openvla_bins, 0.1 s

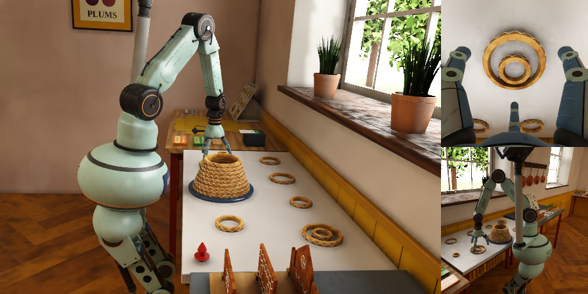R -35 38 1695, -5 96 28, 43 -23 88, 142, tips 0 -82 146, 71 41 146, -72 41 146. Base. Camera 1359, 5 -96 -28

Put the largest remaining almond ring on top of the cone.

129 133 130 128 128 128 255 128 128 128 128 128 128 128 128 128 128 128 128
